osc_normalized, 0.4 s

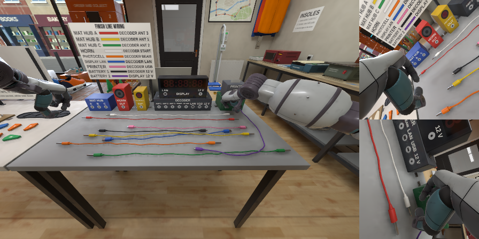R 928 -321 45, 34 -40 -85, 84 54 8, 11, tips 24 36 133, 26 80 135, 9 54 93. L 700 497 150, 10 26 -96, -100 1 -10, 5, tips 24 -40 133, 26 -77 135, 9 -54 93. Base. Head 0 33. Camera 267 0 396, 84 0 -55, 0 -100 0

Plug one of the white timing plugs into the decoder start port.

[0.017, 0.007, -0.165, -0.205, -0.135, -0.126, 0.82, 0.000, 0.000, 0.000, 0.000, 0.000, 0.000, 0.000, 0.000, 0.000, 0.000, 0.000, 0.000, 0.000, 0.000, 0.000, 0.90, 0.000, 0.000, 0.000, 0.000, 0.000, 0.000, 0.000, 0.000, 0.000, 0.000, 0.000, 0.000, 0.000, 0.000]
